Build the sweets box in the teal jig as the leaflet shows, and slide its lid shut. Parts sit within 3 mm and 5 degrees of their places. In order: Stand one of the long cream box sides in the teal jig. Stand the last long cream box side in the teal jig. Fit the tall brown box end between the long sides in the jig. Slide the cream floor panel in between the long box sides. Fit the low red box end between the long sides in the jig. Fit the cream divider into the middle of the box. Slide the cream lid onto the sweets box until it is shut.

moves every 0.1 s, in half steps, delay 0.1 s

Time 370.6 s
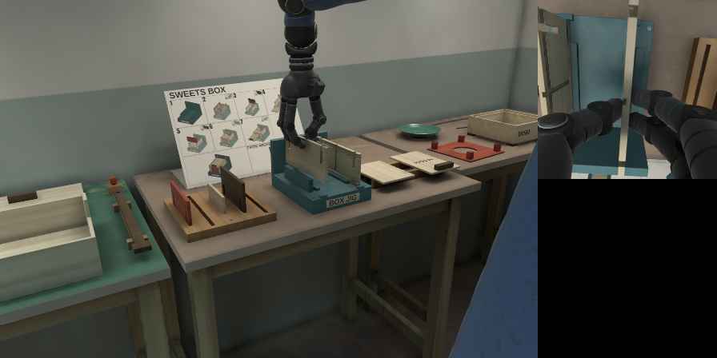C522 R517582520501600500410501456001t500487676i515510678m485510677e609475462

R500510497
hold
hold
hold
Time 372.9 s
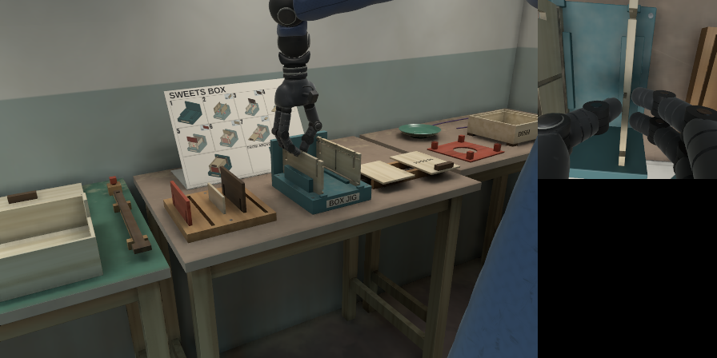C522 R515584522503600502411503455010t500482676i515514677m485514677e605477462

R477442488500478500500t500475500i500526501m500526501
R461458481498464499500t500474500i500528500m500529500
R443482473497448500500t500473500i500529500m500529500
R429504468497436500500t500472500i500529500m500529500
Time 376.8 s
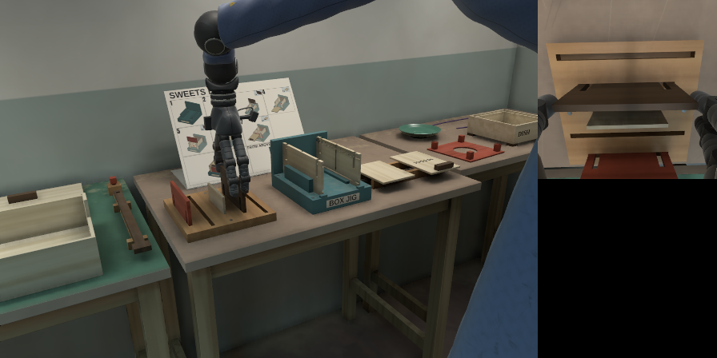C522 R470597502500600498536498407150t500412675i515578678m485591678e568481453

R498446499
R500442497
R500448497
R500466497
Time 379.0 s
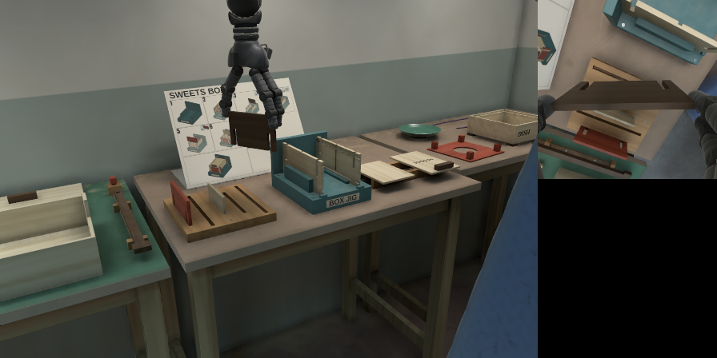C522 R487562515500600499577499436151t500411674i515576679m485591678e575461444

R580484559502428501500e531504515
R580482559503430500500e524504511
R582480558502430501500e520506513
R580482557500430500500e517506510
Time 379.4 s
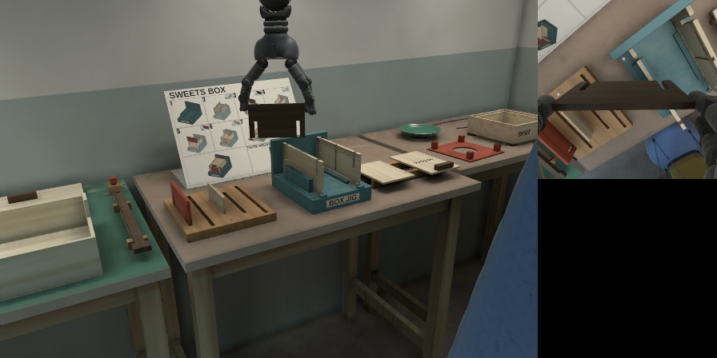C522 R504559529499600499599500483151t500411674i515576679m485591678e584460447

R574490552502434501500e513508512
R563500546503442500500e511518516
R548514533503458500500e510526520
R530524520501474498500e506528522
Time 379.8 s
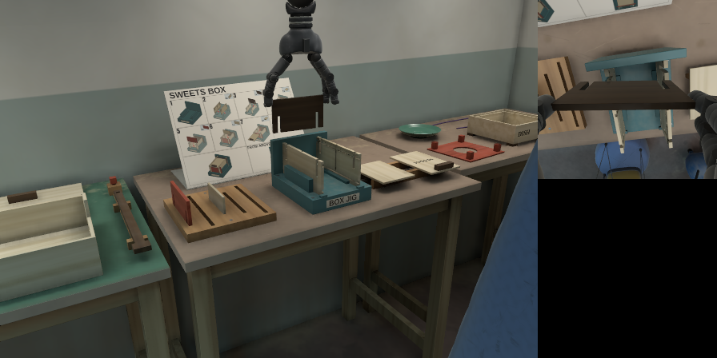C522 R519558540499600499596501528151t500411674i515576679m485591678e590460449

R516528509500486500500e503530522
R504524501e503528520
R498514496e498524513
R498502496
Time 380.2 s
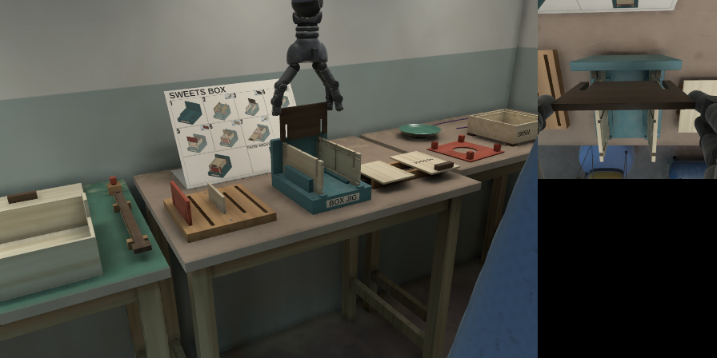C522 R522564542499600498593502537151t500411674i515576679m485591678e593464453

hold
hold
R500502497
R501508498e499522512
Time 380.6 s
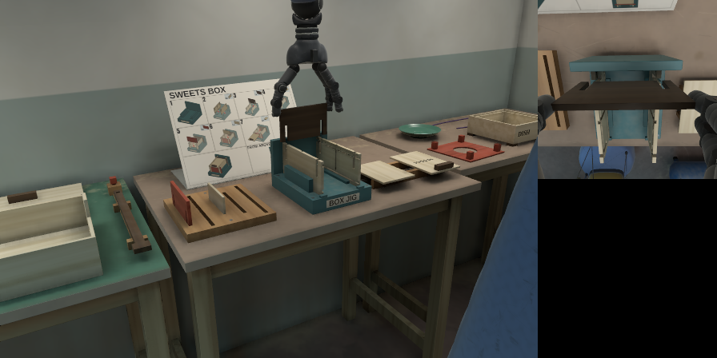C522 R522564542499600498593501537151t500411674i515576679m485591678e594465453

R502516497e504530518
R502520497e505532521
R500528497
R498532496
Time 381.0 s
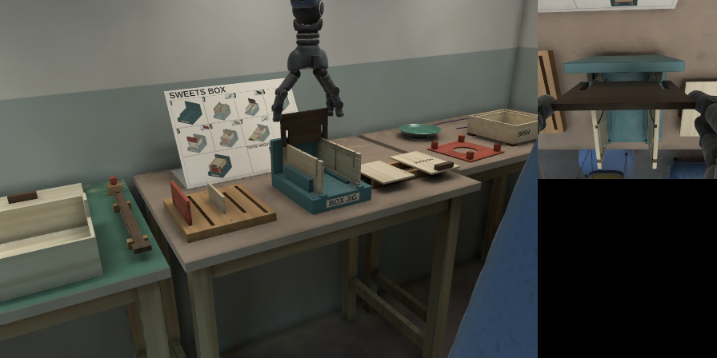C522 R523569542499600498593501536151t500411674i515576679m485591678e596468456

R498534496
R500530497
R500524497
R500518497
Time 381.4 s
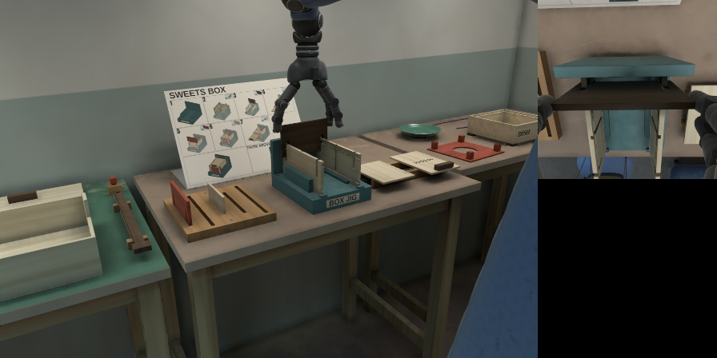C522 R522576542499600498593501537151t500411674i515576679m485591678e597472458

R500510497
R500506497
R498502496
hold
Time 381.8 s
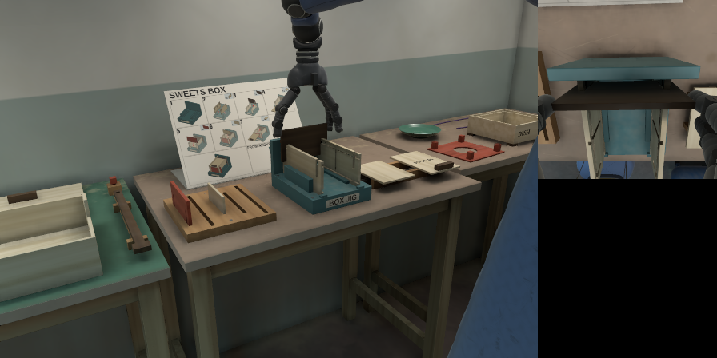C522 R522579542499600498593501537151t500411674i515576679m485591678e598473459

hold
hold
R501506496
R501516496e502528514
R500524497e503540520
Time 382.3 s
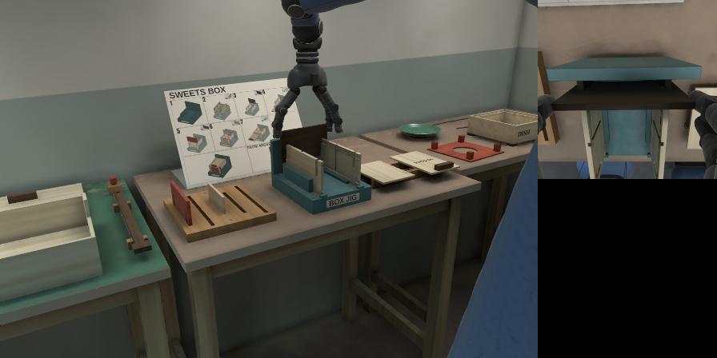C522 R522580542499600498593501537151t500411674i515576679m485591678e598474460

R498526499e501540518
R500526497
R500522497
R500516497
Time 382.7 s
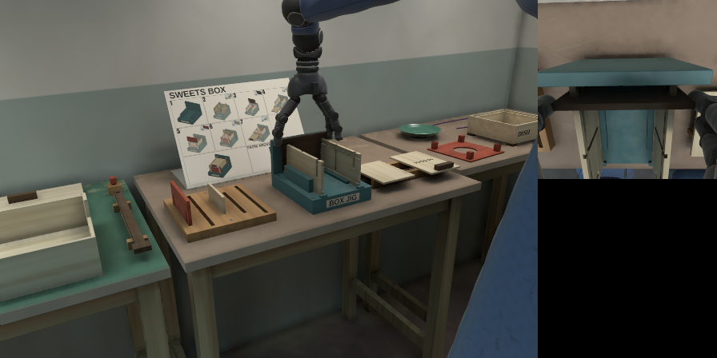C522 R522586542499600498593501537151t500411674i515576679m485591678e600479463

R500510497
R500504497
hold
hold
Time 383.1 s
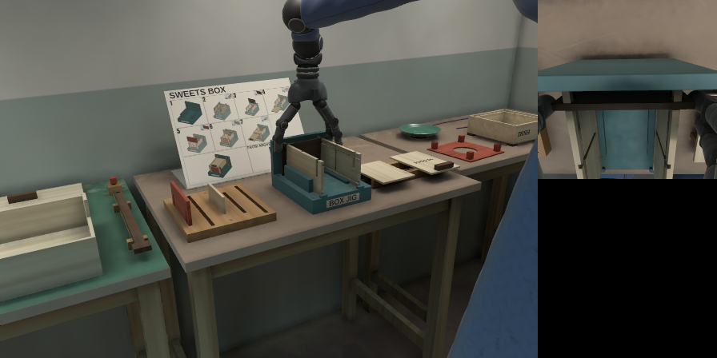C522 R522589542499600498593502537151t500411674i515576679m485591678e600481463

Rt500506502i500490502
Rt500502501i500497501
R496494495t500499500i500501500
R495492494t500498500i500502500
R492482494t500497500i500503500
R494470495t500496500i500504500
R496452495t500497501i500506501
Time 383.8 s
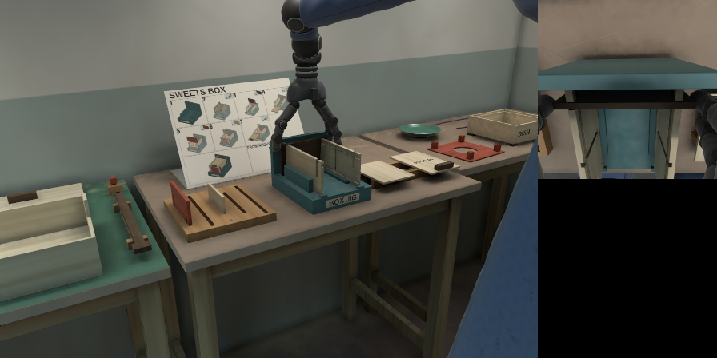C522 R522588542499600498593502537153t500408674i515579678m485591678e599480463

R504438495502500501500t500500502i500508500
R518436496508500503500i500509499
R538442496515498506500t500502502i500505499
R561464495523494509500e617460489
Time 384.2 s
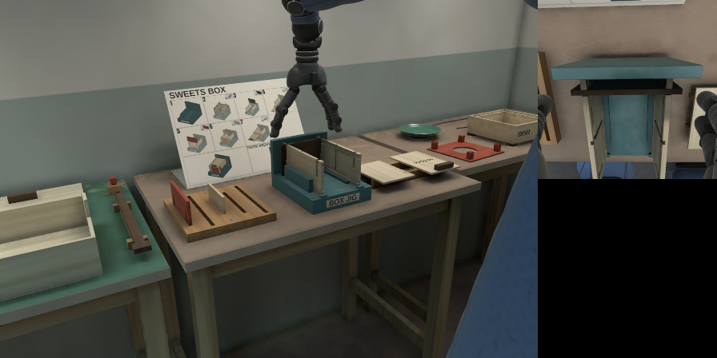C522 R522577542498600501593502537153t500406675i515589678m485591678e602474460

R574482495529492511500t500501501
R583498492533492512500
R583506492535492513500
R588512493535490513500
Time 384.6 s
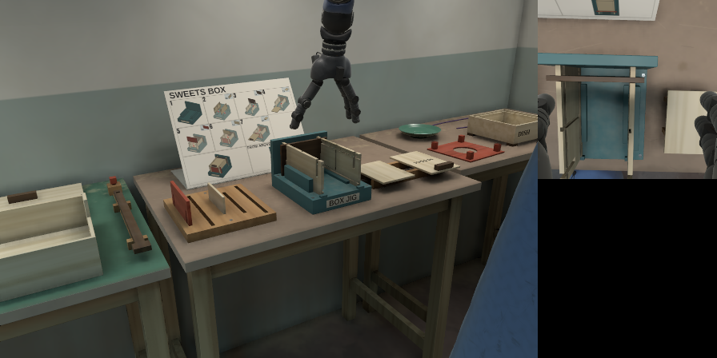C522 R535572542492598517591501541153t500407676i515591678m485591678e632467457

R590514492537490515500
R596514491539492514500e661536470
R596516491540492512500
R592522490539492511500
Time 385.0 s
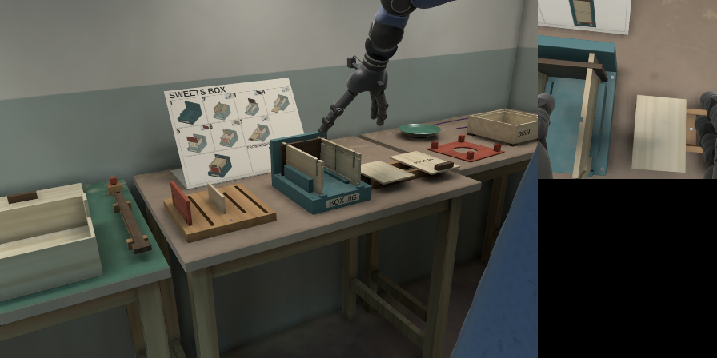C522 R556576542479587544588497547153t500408676i515591678m485591678e666471452

R578538493533494509500e635596478
R561550495524496508500e614620490
R536566499515498503500e578622505
R516574499e545608513
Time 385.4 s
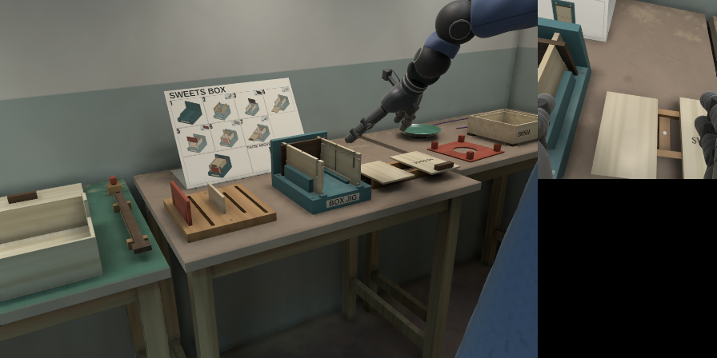C522 R571581541471574561586492550153t500408676i515591678m485591678e694488447

R502570497503498500500e524590515
R500560497e516574512
R501542498502500501500e511556508
R500530497e508542506
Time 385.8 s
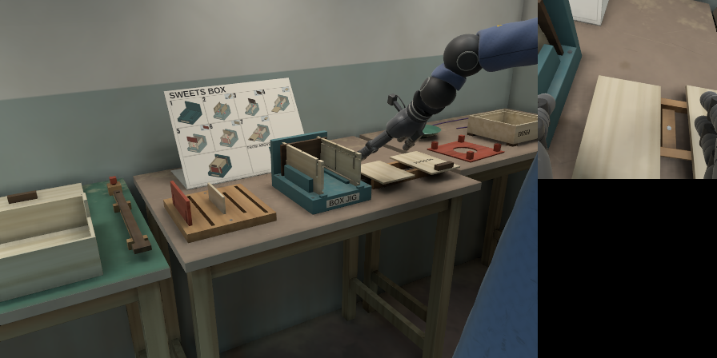C522 R574598541470571564586491551153t500408676i515591678m485591678e700506450

R500514497
hold
hold
hold
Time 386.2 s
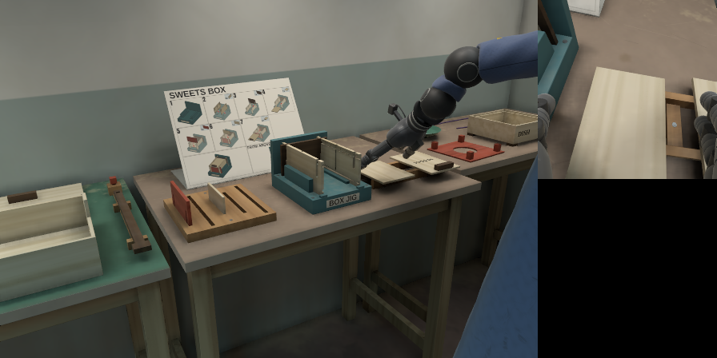C522 R575602541470571564586491551153t500408676i515591678m485591678e701511451

hold
hold
R497496498
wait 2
R498496499
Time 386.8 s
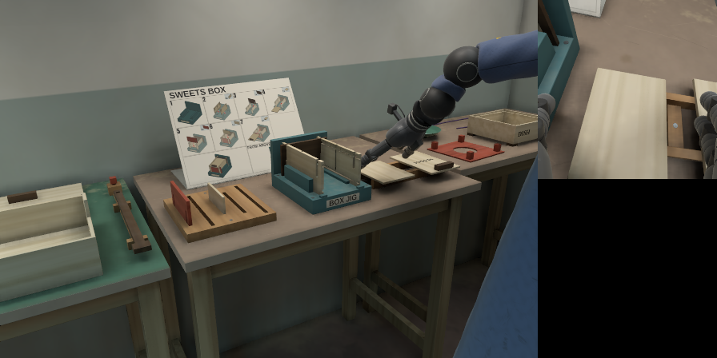C522 R574602542470571564586491551153t500408676i515591678m485591678e700511451

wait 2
R500502497t500508500i500492500m500492500
R500508497t500512500i500488500m500488500
R501514498t500512500i500488500m500489500
R501518498t500502501i500499501m500499501
